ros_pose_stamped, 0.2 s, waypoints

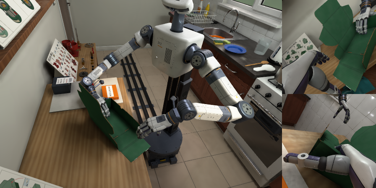R 559 -70 862, -1 34 -94, -5 94 34, 83, tips 110 2 75, 21 100 125, 4 100 125, -13 100 122, -27 102 103. L 508 295 990, 22 -13 -97, -82 51 -26, 91, tips 15 6 125, 21 -100 126, 4 -100 125, -12 -101 122, -28 -99 105. Base. Camera 886 635 1654, -52 -57 -64, -77 64 5
right_pose: {position: {x: 0.5588, y: -0.0698, z: 0.8622}, orientation: {x: 0.026, y: -0.985, z: -0.173, w: 0.001}}
right_gripper: {position: 0.0829}
right_thumb: {thumb_x: 0.1102, thumb_y: 0.0020, thumb_z: 0.0749}
right_index: {index_x: 0.0208, index_y: 0.0996, index_z: 0.1254}
right_middle: {middle_x: 0.0043, middle_y: 0.1002, middle_z: 0.1251}
right_ring: {ring_x: -0.0126, ring_y: 0.1001, ring_z: 0.1217}
right_little: {little_x: -0.0275, little_y: 0.1022, little_z: 0.1033}
left_pose: {position: {x: 0.5081, y: 0.2948, z: 0.9903}, orientation: {x: -0.481, y: 0.867, z: -0.112, w: 0.065}}
left_gripper: {position: 0.0909}
left_thumb: {thumb_x: 0.0152, thumb_y: 0.0062, thumb_z: 0.1248}
left_index: {index_x: 0.0208, index_y: -0.0995, index_z: 0.1256}
left_middle: {middle_x: 0.0042, middle_y: -0.0998, middle_z: 0.1253}
left_ring: {ring_x: -0.0125, ring_y: -0.1006, ring_z: 0.1216}
left_little: {little_x: -0.0278, little_y: -0.0990, little_z: 0.1052}
base: {forward: 0.0000, left: 0.0000, turn_left: 0.000}

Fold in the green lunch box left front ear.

right_pose: {position: {x: 0.5561, y: -0.0710, z: 0.8532}, orientation: {x: 0.026, y: -0.985, z: -0.169, w: 0.002}}
right_gripper: {position: 0.0745}
right_thumb: {thumb_x: 0.1194, thumb_y: 0.0115, thumb_z: 0.0566}
right_index: {index_x: 0.0209, index_y: 0.0994, index_z: 0.1253}
right_middle: {middle_x: 0.0044, middle_y: 0.1003, middle_z: 0.1249}
right_ring: {ring_x: -0.0127, ring_y: 0.1002, ring_z: 0.1217}
right_little: {little_x: -0.0283, little_y: 0.1037, little_z: 0.1023}
left_pose: {position: {x: 0.5081, y: 0.2952, z: 0.9903}, orientation: {x: -0.482, y: 0.867, z: -0.111, w: 0.064}}
left_gripper: {position: 0.0908}
left_index: {index_x: 0.0208, index_y: -0.0997, index_z: 0.1254}
left_middle: {middle_x: 0.0042, middle_y: -0.1000, middle_z: 0.1253}
left_ring: {ring_x: -0.0124, ring_y: -0.1011, ring_z: 0.1215}
left_little: {little_x: -0.0279, little_y: -0.1000, little_z: 0.1050}
